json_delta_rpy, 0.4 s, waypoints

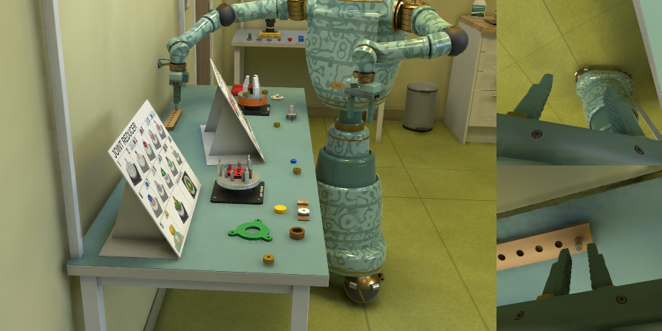R 456 -569 887, 1 -5 -100, -86 -50 1, 22. L 467 236 965, 0 0 -100, -17 -99 0, 66. Base. Camera 2228 957 1538, -77 -51 -37, -56 83 2

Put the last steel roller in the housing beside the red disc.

{"right": {"position": {"x": 0.9, "y": -2.0, "z": -20.1}, "rotation": {"roll": -0.1, "pitch": -0.1, "yaw": 0.1}}, "left": {"position": {"x": 0.2, "y": -0.2, "z": -0.1}}, "base": {"forward": -0.1, "left": 0.0, "turn_left": 0.0}}
